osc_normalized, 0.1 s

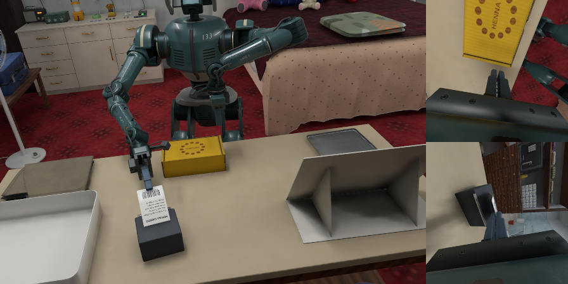R 766 -49 937, 86 39 -32, 30 13 95, 0. L 385 121 957, 1 0 -100, -97 -23 -1, 4. Base. Camera 1601 301 1593, -85 -15 -51, -12 99 -8

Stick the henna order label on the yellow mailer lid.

[-0.007, -0.009, 0.019, 0.005, -0.016, 0.000, 1.00, 0.000, 0.000, 0.000, 0.000, 0.000, 0.000, 0.87, 0.000, 0.000, 0.000]
